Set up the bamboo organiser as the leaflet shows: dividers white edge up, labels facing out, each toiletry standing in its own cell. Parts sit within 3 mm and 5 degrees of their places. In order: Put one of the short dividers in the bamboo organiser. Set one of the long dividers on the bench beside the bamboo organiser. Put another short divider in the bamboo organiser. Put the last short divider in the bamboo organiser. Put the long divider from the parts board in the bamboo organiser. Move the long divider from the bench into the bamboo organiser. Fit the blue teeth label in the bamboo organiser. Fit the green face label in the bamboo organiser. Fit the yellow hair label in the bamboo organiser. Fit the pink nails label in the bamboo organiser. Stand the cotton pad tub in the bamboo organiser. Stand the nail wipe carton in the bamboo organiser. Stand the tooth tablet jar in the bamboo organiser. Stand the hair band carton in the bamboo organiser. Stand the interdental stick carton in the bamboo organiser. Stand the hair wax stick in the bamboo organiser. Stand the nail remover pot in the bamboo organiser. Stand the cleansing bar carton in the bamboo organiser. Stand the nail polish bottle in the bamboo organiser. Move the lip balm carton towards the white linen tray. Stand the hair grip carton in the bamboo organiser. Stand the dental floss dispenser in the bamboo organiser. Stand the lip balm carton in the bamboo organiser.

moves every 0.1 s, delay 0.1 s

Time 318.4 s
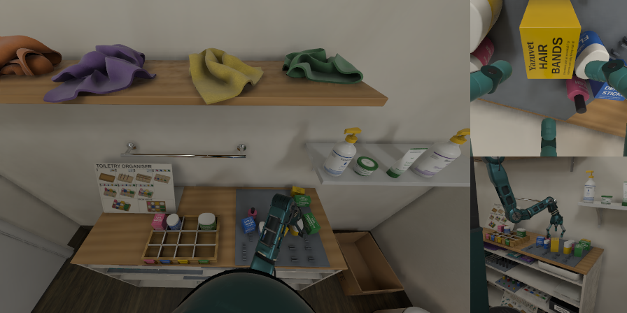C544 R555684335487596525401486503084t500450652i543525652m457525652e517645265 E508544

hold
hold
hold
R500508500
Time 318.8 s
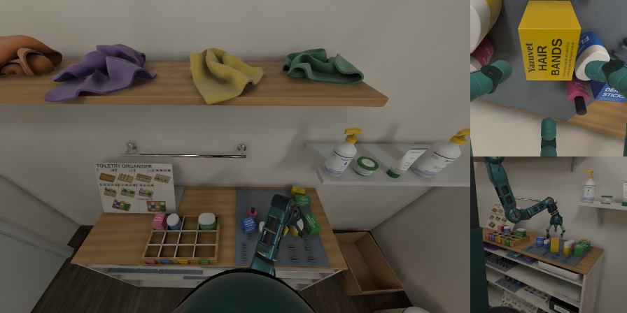C544 R555684335488596525401486503084t500450652i543525652m457525652e517645265 E508544

R500516500
R500519499
R500517500
R500511500
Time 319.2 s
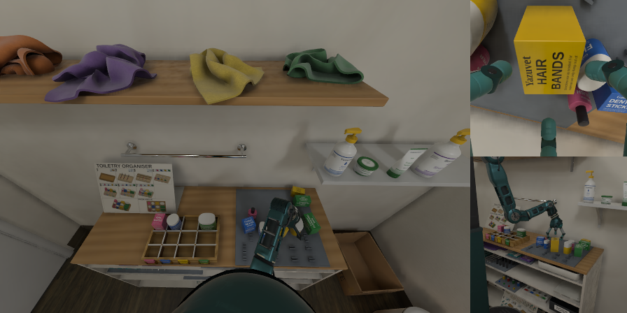C544 R555691335487596525401486503084t500450652i543525652m457525652e516645264 E508544

hold
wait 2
Rt500508500i490494500m501499500
hold
hold
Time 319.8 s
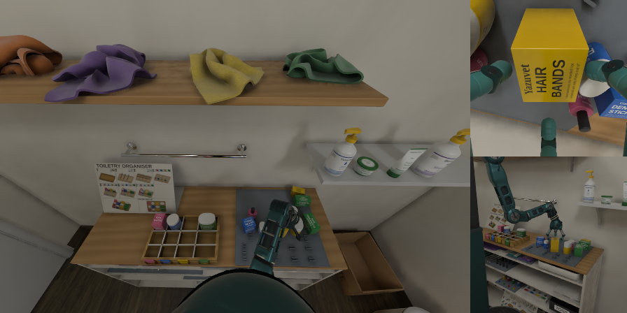C544 R555693335488596525401487503082t500451652i542524652m457525652e516645263 E508544

Ri496498500
Rt500502500i496498500
Rt500503500i495497500
Rt500505500i494496500
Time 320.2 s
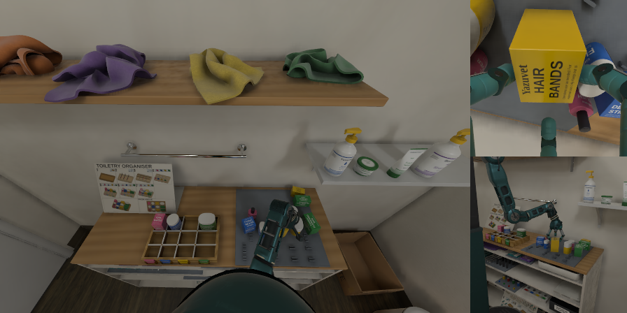C544 R555693335488596525401487503072t500456652i535520652m458524652e516645263 E508544

Ri493496500
Rt500506500i492496500
Rt500506500
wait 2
R500497501
R500493501
R500486500
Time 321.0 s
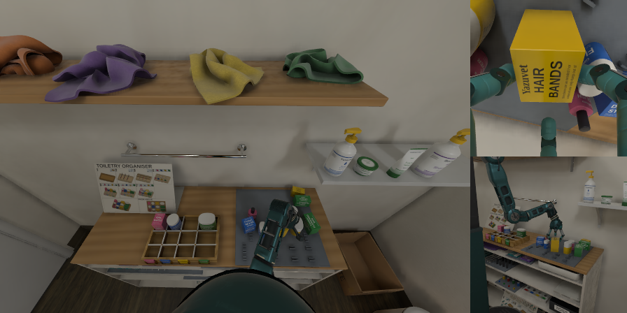C544 R555692335488596525401486503071t500457654i534520654m458524652e516645263 E508544

R500480500
R499474500
R496470501499498500500
R490469501499495499500
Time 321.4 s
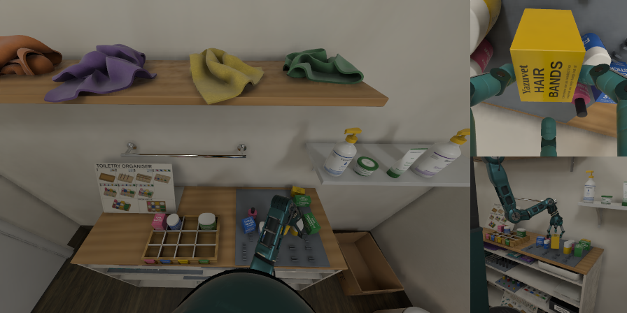C544 R555684335488596525401487503071t500457654i534520654m458524652e517645265 E508544

R483470502499493499500
R476474502499492499500
R469477502499490499500
R461480502499489500500
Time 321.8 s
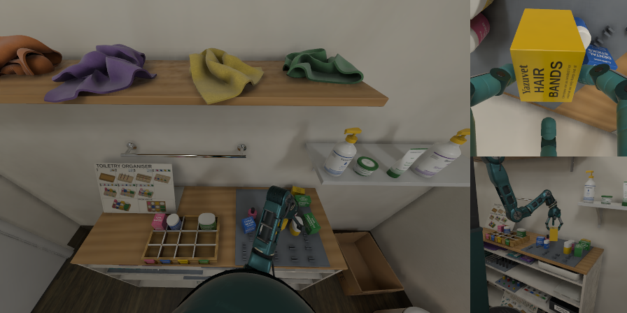C544 R548671336487597523401488494071t500457654i534520654m458524652e516644268 E508544

R455482503499487500500
R449484503499485499500
R444486503500484499500
R440488502500484500500
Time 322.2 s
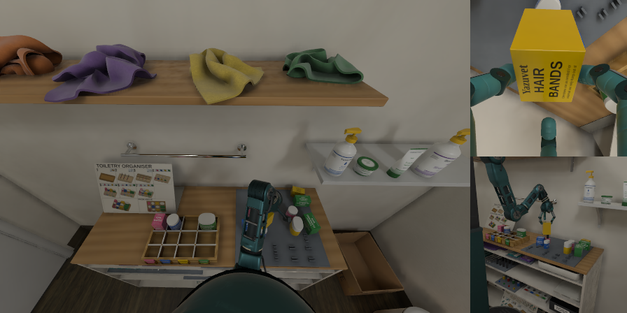C544 R529663337485597519404490475071t500457654i534520654m458524652e510644269 E508544

R438490502499484501500
R437491503499483501500
R436493504499483501500
R436495503500483501500
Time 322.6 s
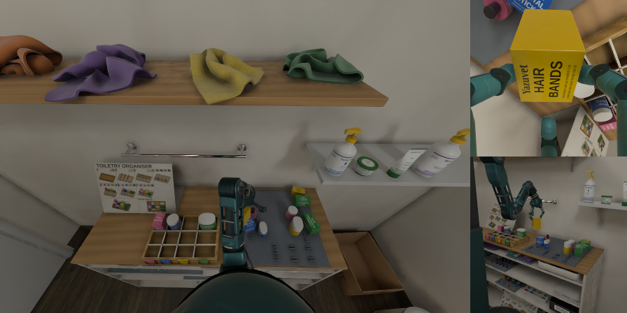C544 R502658338482597514413490452071t500457654i534520654m458524652e502643271 E508544

R437497502500484501500
R438498503500484502500
R440501503499485502500
R444505502499486502500
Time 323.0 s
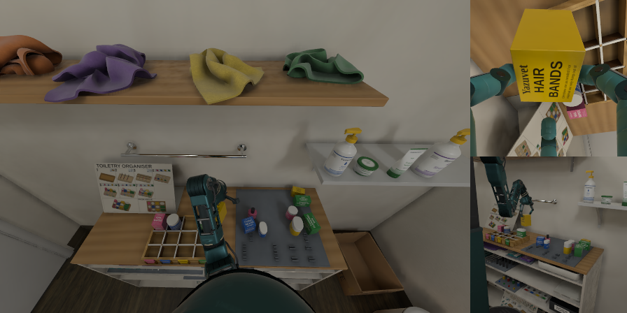C544 R474657339478597508427490432071t500457654i534520654m458524652e492641275 E508544

R449508502500487502500
R456513501500489503500
R463517501500491503500
R472522501500493502500
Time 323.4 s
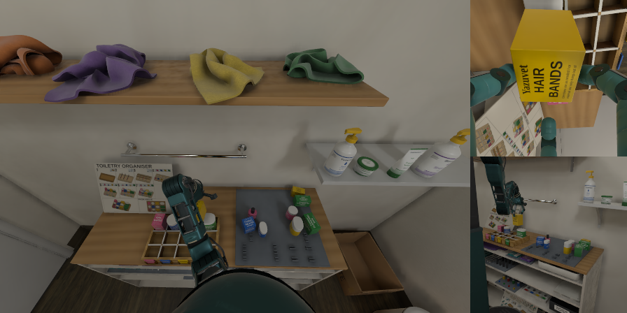C544 R451660339475597503442487419071t500457654i534520654m458524652e484638276 E508544

R479527501500494502500
R487531500500496502500
R494531500501497501500
R498524500
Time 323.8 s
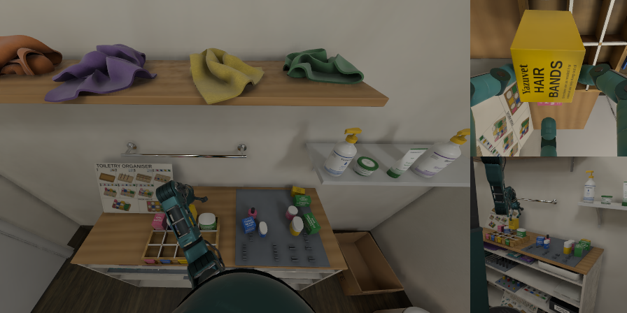C544 R441672339473596500451486414071t500457654i534520654m458524652e482639274 E508544

R500516500
R500508500
hold
hold
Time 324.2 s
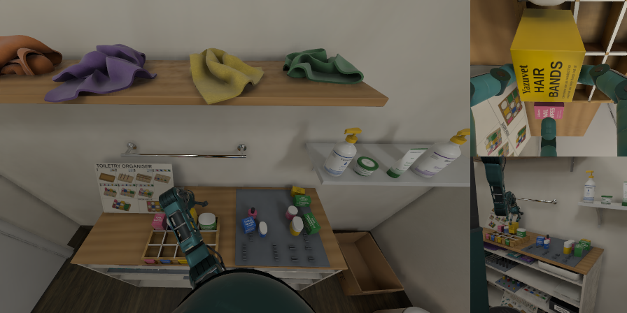C544 R440680340472596500452486413071t500457654i534520654m458524652e483640272 E508544

hold
R502503499500498500500
R502508498499497501500
R502518498
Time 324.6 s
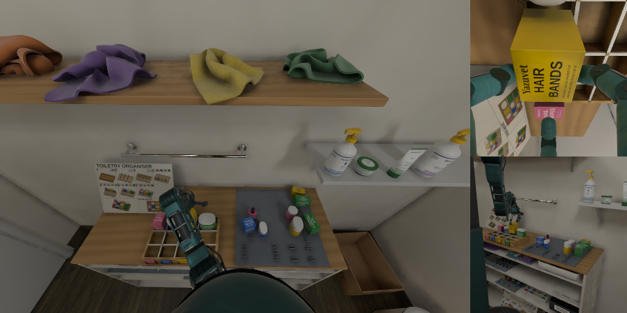C544 R440680339472596500453486413071t500457654i534520654m458524652e484640272 E508544

R501525499500499500500
R500523500
R500516500
R500509500
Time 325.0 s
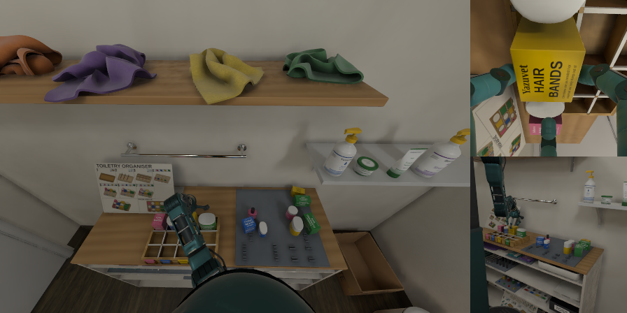C544 R441688339472596498455485412071t500457654i534520654m458524652e485641270 E508544

R500504500
hold
hold
hold
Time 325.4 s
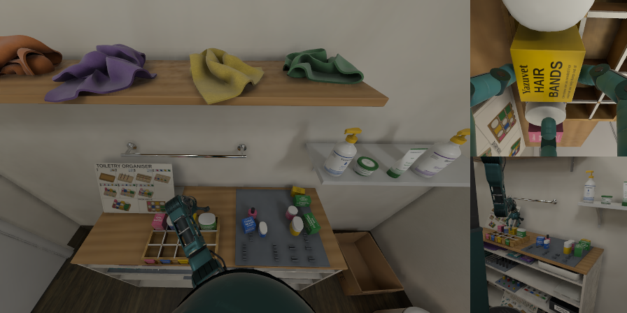C544 R441692339472596499455485412071t500457654i534520654m458524652e485641270 E508544

Rt500499499i501500500
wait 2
Rt500501499
Rt500502499
Rt500503499
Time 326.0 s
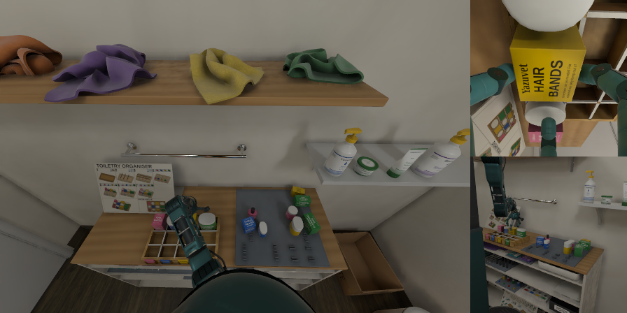C544 R441692339472596499455485412073t500456653i535520654m458524652e485641270 E508544

Rt500495500i503501500
hold
Ri503502500
R500501500t500496500
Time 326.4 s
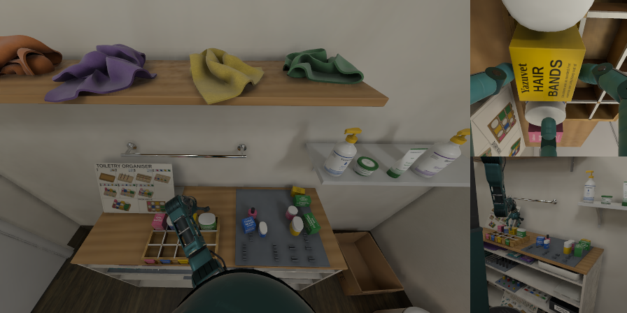C544 R441692339472596499455485412076t500453652i537521654m458524652e485641270 E508544

Rt500498500i501501499
Ri501501499
hold
hold
Ri501501499
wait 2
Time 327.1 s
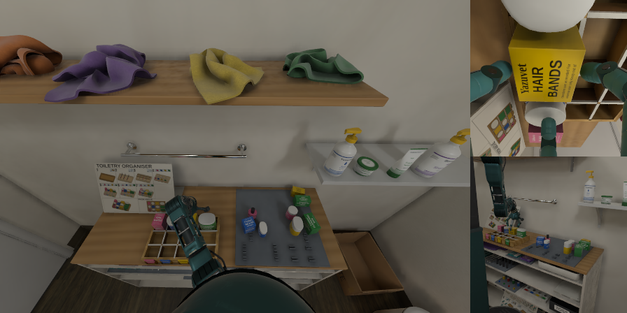C544 R441692339472596499455485412080t500450652i539523653m458524652e485641270 E508544

R500489500
R500479500
R500484500
hold
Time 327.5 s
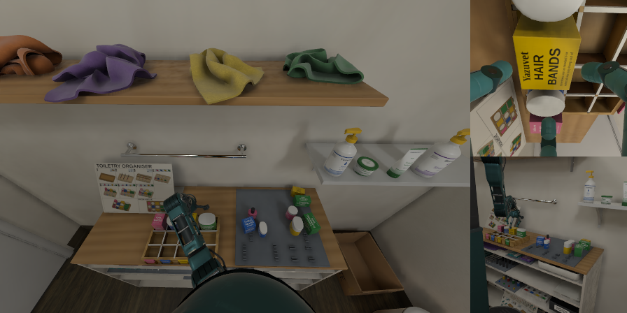C544 R441687339472596499455486412080t500450652i540523652m458524652e485641270 E508544

hold
hold
R504498504499507500500i504502500m498501500
R509496508497516499500
R515495515495527499500
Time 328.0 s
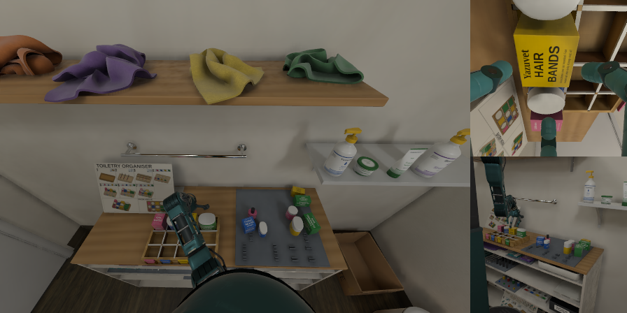C544 R441686339472596499451485414081t500450652i541523652m458524652e485641271 E508544

R520496520493538499500
R524497523493545499500
R526499524493547499500
R527502524493547500500
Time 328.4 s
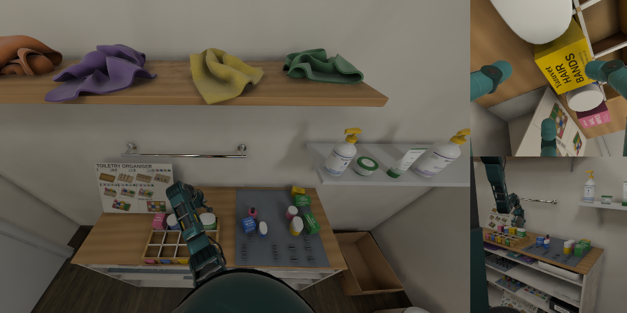C544 R450684347474596505414479453084t500450652i544525652m456525652e482636280 E508544

R527506522494548502500
R527510520495548503500
R527512517495548503500
R528513514495548504500
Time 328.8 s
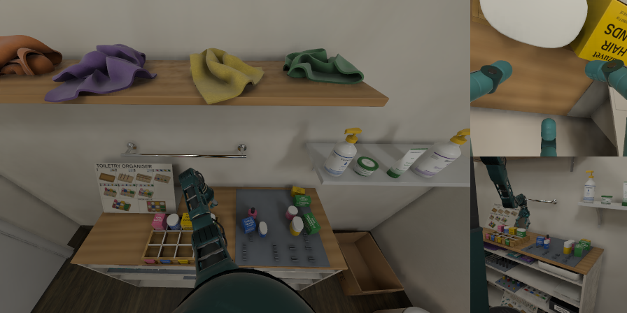C544 R462687357478597514406475523084t500450652i544525652m456525652e483628293 E508544

R528514511495548505500
R528513508496548506500
R528511505496548506500
R528508501495547507500
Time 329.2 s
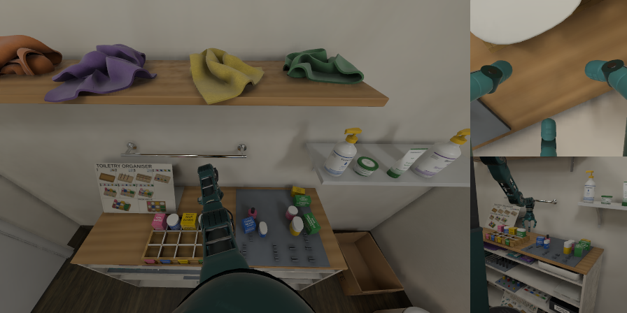C544 R474693362483596521448474581084t500450652i544525652m456525652e490621302 E508544

R528505499495547507500
R528504497494548507500
R527501495493548508500
R529497491493547507500
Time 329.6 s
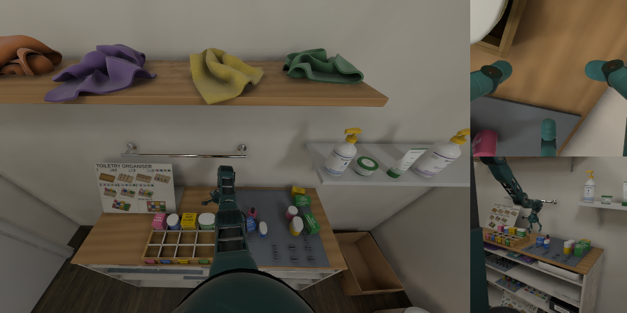C544 R485696362489597523509478597084t500450652i544525652m456525652e500623302 E508544

R530494487492547506500
R532491481492547506500
R535489474491547505500
R539489466491546503500
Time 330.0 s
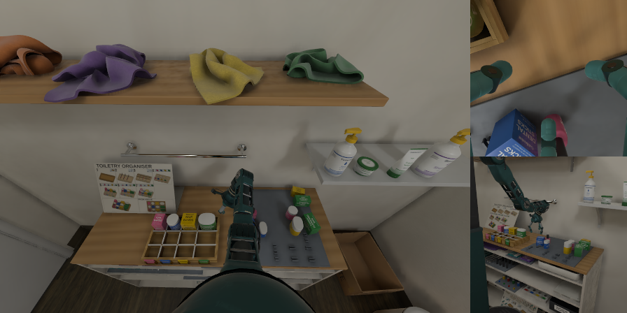C544 R497694358494598518573492567084t500450652i544525652m456525652e510632292 E508544

R541489461490545501500
R539492457490540500500
R535497459492534500500
R523506473495521499500
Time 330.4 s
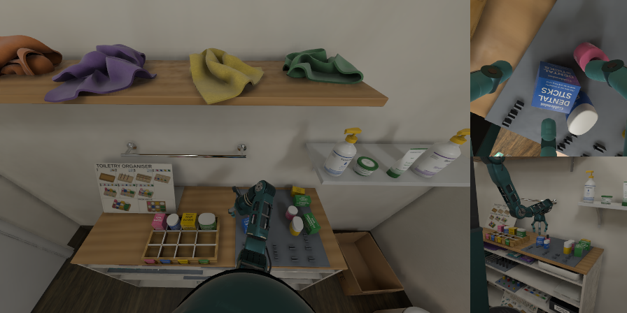C544 R516689340499600505600501499085t500450652i544525652m456525652e515641275 E508544

R510512489497509499500
R502510498
hold
hold
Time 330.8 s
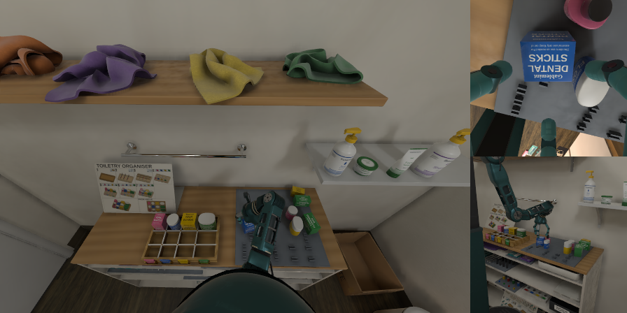C544 R523692333499600500598501479085t500450652i544525652m456525652e516644268 E508544

hold
R501507499
R501516499
R500519499
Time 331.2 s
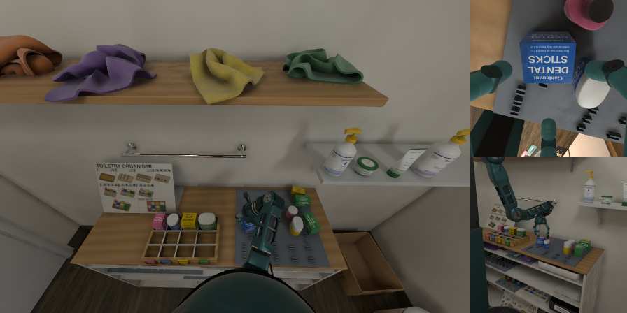C544 R523693333500600500598500479085t500450652i544525652m456525652e516644268 E508544

R500517500
R500511500
hold
hold
